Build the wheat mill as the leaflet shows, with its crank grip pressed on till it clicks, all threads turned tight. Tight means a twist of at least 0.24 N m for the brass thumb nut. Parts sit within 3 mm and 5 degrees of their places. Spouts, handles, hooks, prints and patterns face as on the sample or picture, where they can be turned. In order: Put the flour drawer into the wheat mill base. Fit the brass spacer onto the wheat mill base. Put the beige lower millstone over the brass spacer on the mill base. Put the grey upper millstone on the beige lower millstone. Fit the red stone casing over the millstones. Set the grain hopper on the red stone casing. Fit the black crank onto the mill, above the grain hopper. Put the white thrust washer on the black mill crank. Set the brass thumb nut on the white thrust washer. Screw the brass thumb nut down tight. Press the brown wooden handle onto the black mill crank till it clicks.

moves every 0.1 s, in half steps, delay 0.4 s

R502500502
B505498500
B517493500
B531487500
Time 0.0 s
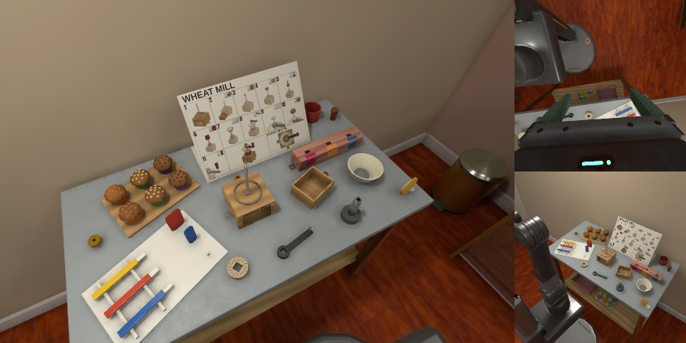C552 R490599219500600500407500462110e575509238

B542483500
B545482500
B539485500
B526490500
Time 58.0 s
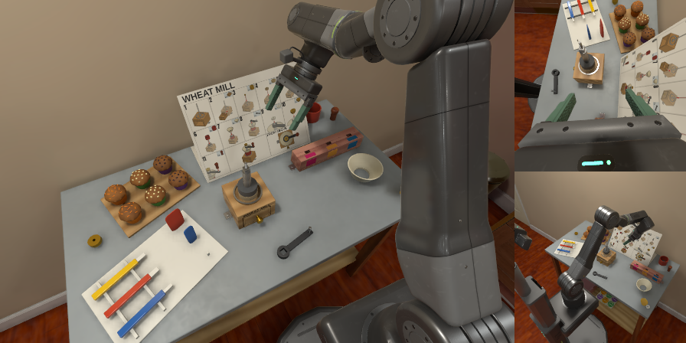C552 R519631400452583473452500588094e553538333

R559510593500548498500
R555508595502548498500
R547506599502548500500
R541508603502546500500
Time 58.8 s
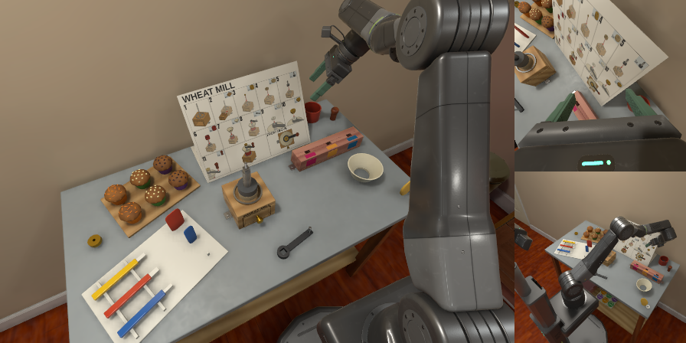C552 R543635440446584510518501598094e566553349

R513588556500532500500
R506598536502528498500
R502594518502516498500
R498584506
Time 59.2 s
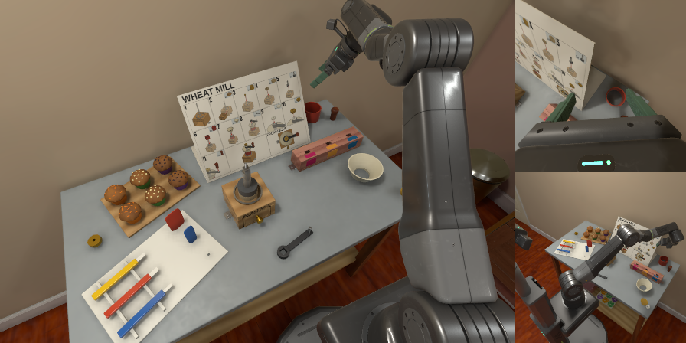C552 R550643462451584526548501588094e567569359

R498562500
R496538498
R496518496
R498510496
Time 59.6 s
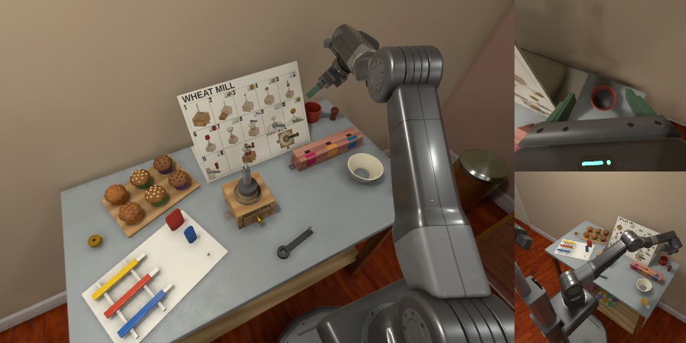C552 R552664469457584533561501579094e566581364

hold
hold
hold
hold
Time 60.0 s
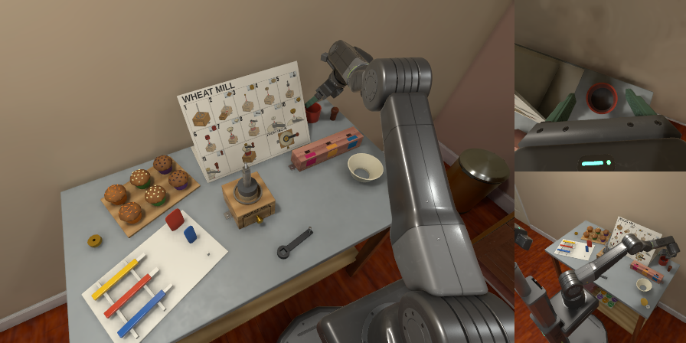C552 R552672469457584533561500579094e566584365

hold
R496498496
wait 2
R498496498
hold
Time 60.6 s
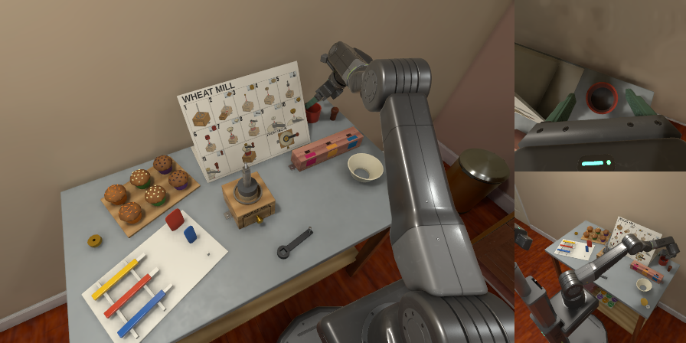C552 R552672469457584533561500579094e566584365

R498500498
R500512500
R500526500
R500544502
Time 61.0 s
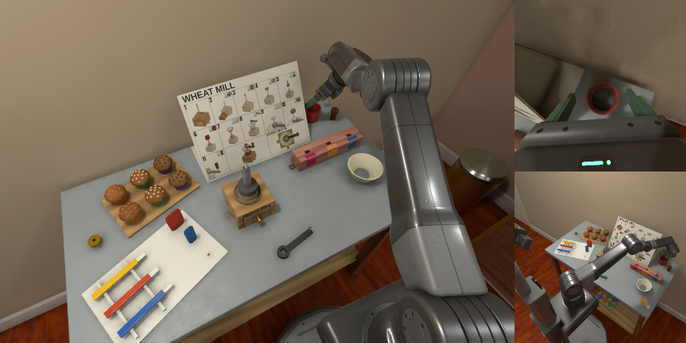C552 R551672469457584533561500579094e566584365

R500554500
R500548498
R500530498
R498512498
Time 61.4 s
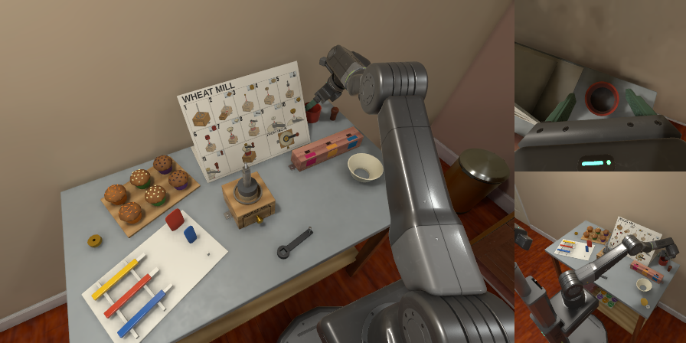C552 R551678470457584533561500579094e566588366

hold
hold
R500498498500502500474
hold
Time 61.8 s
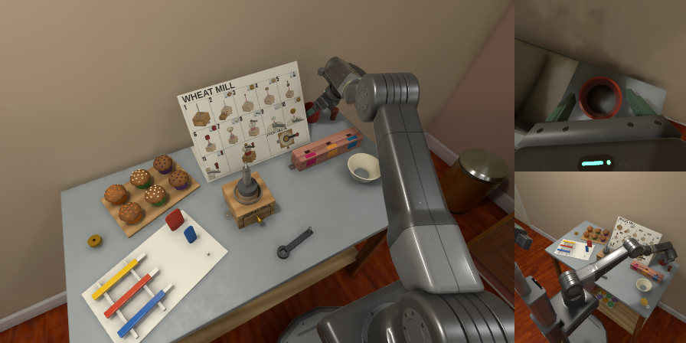C552 R551686470457584533561500579094e566594368

hold
hold
hold
hold
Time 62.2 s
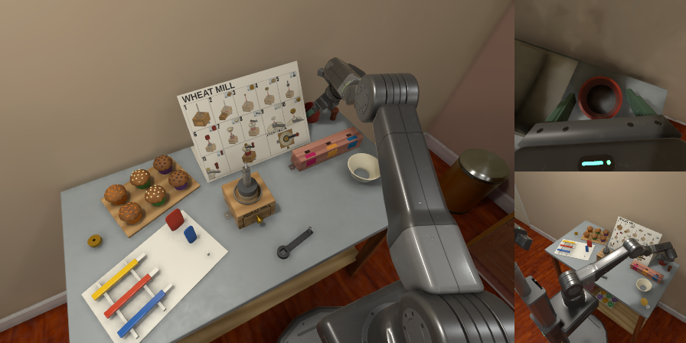C552 R551686470457584533562500579094e566594368

R498494496
R498484496
R500470498
R500452498
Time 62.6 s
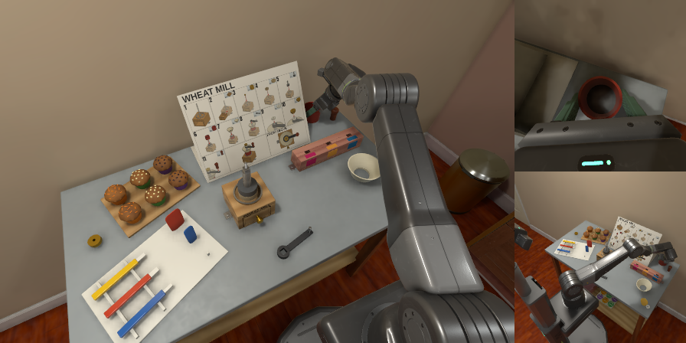C552 R551686470457584533562501579072e566594368

R500438498
R500444496
R498462496
R498482498
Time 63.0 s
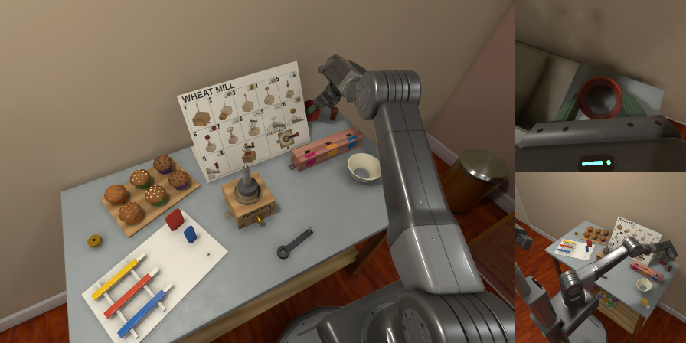C552 R552678470457584534562500579072e566590367

hold
hold
hold
R500480496
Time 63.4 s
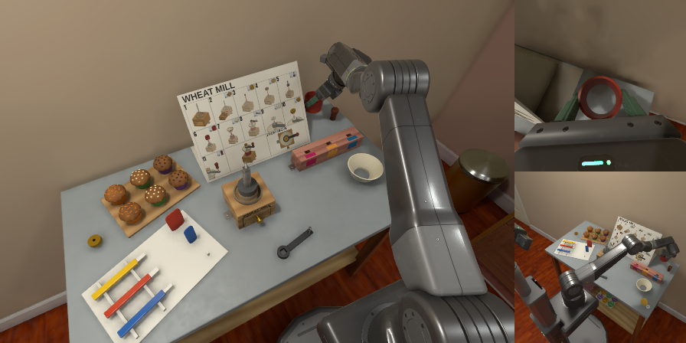C552 R551672470457584533562500579072e566585365

R500460496
R500432496
R498410494500498500500
R498396484500496500500
R496396468500494500500
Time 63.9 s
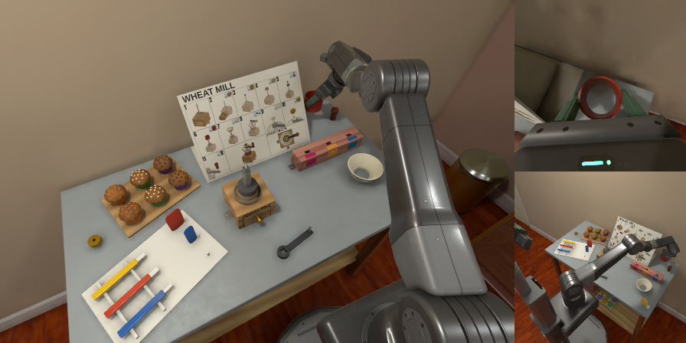C552 R552668470457584533562500579072e566582364

R493406444502490500500
R491422422500488500500
R491446406500490500500
R489466396500488500500
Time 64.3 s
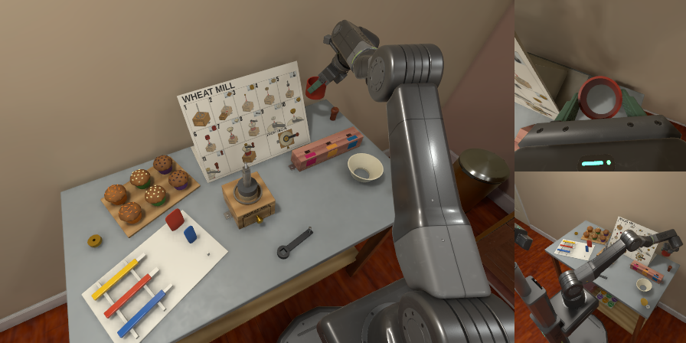C552 R551648467456584532560500580072e566569359

R486480388498488500500
R484486388498488500500
R478488388500486500500
R471488390500486500500
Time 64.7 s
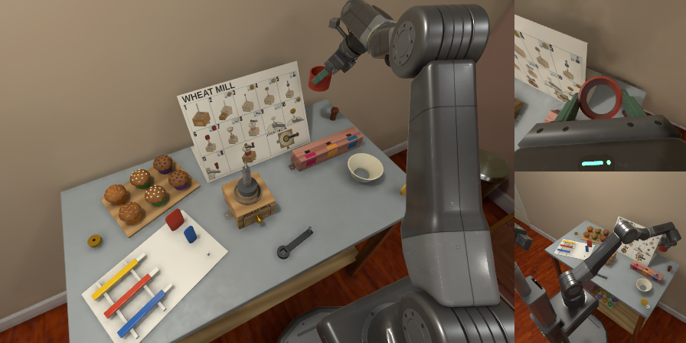C552 R550636451454583530554500584072e566548345

R461486395498486498500
R451486399498484500500
R443484403500484500500
R439484407500486500500
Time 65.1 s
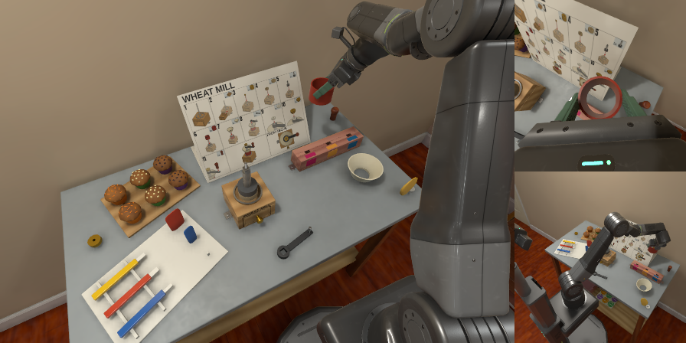C552 R546633427451583525545500589072e565533330

R433482413500486500500
R427482417500486500500
R421480421498486500500
R419480425498488500500
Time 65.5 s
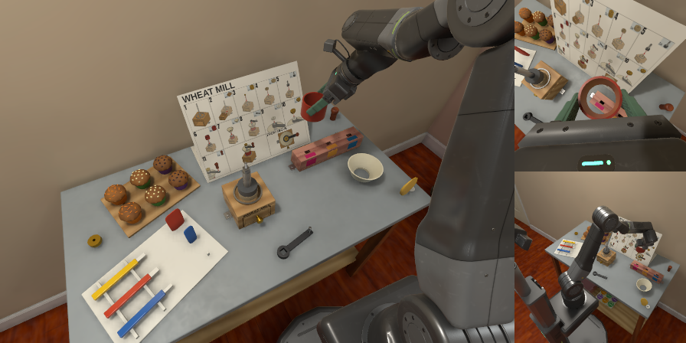C552 R535630405449584520535499594072e562524316

R419480427500488500500
R419482425500488502500
R417484427500490502500
R419486429500490500500
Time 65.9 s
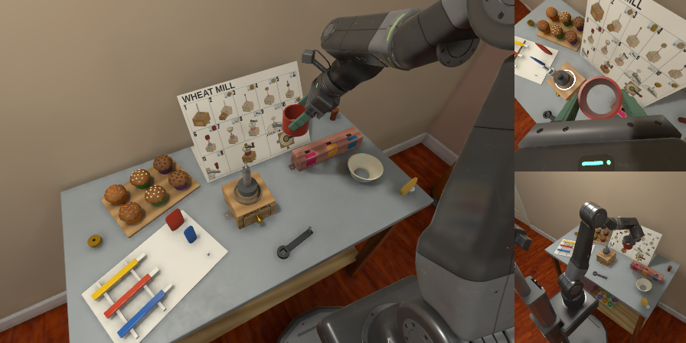C552 R516626385448584514525500597072e556519304

R425498435500490500500
R437512443
R464522466500496502500
R488526486
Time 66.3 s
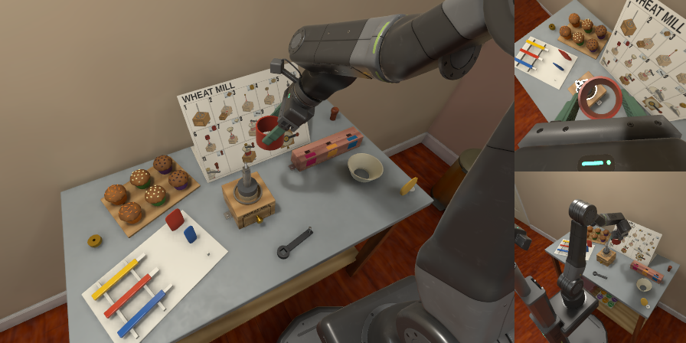C552 R500623371446584510518500598072e552515294

R500520498
R502510500
R502502498
R502500498
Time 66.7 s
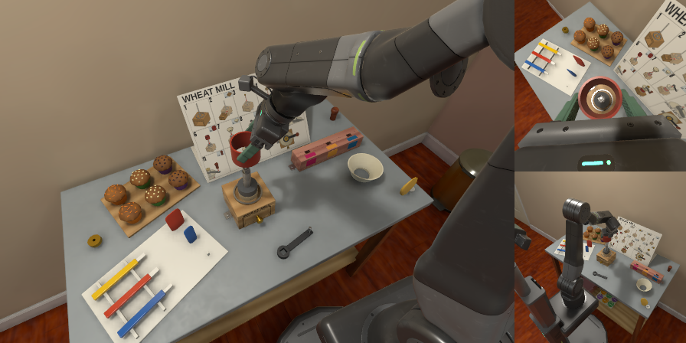C552 R489626362446584508513500599072e549516293

hold
hold
hold
hold
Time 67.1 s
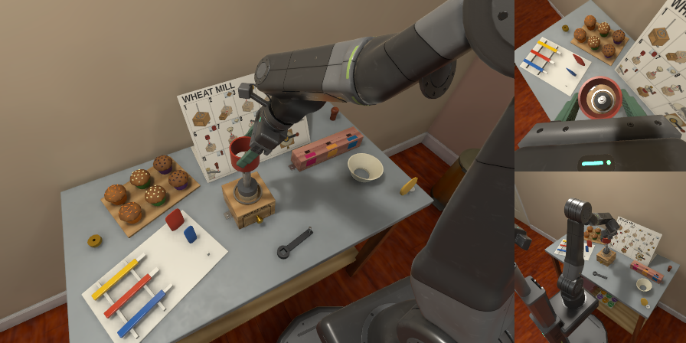C552 R489629362446584508513500599072e548516294

R504498498
hold
hold
R502498500
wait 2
R502514498
R502530498
R500552500
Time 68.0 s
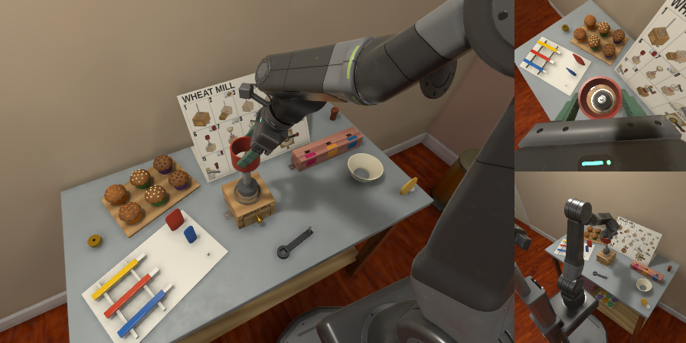C552 R489629362446584507513500599072e548516294

R500566500
R502576500
R502578498
R502578498
R502574498
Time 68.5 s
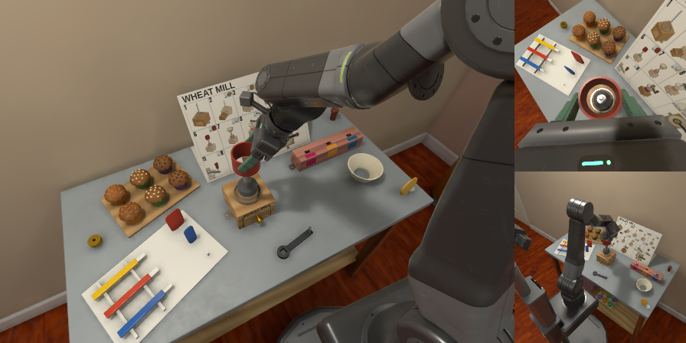C552 R489640362446584507513500599072e544520301

R502562498
R502546498
R502530498
R502520498500500500515
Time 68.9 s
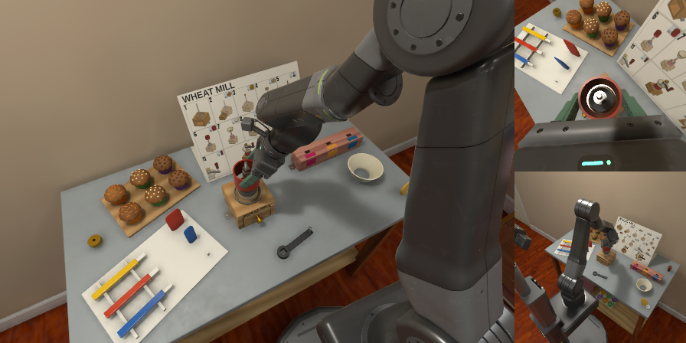C552 R489655362446584507513500599072e538527312

R502510498
hold
hold
hold
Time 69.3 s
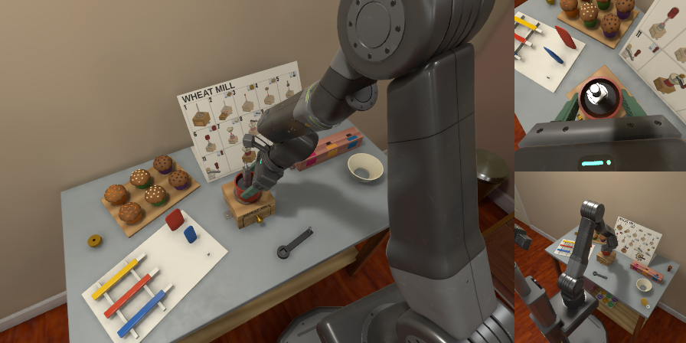C552 R489665362446584507513500599072e535532318

hold
hold
hold
R510486498
